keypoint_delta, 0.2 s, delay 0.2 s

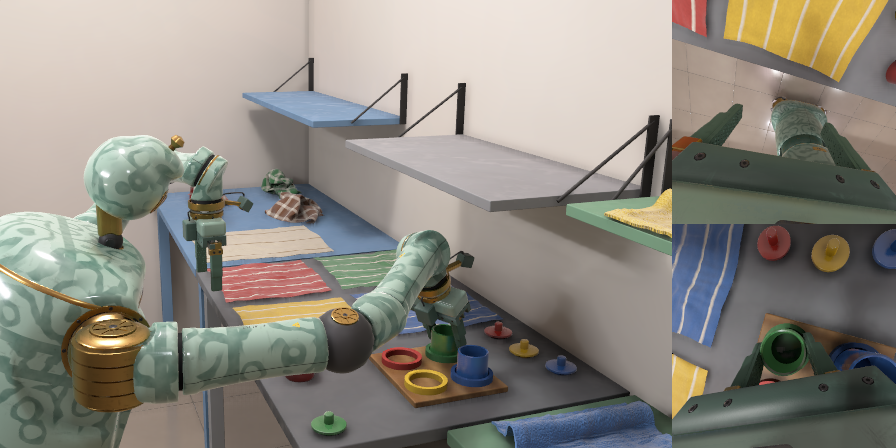R 213 580 1337, 28 89 35, 74 3 -67, 53. L -245 494 1434, 0 100 0, 39 0 -92, 110. Base. Camera 1408, 0 26 97, 100 -1 0

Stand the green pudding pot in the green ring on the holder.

R500499500488499510512500489 L500500500
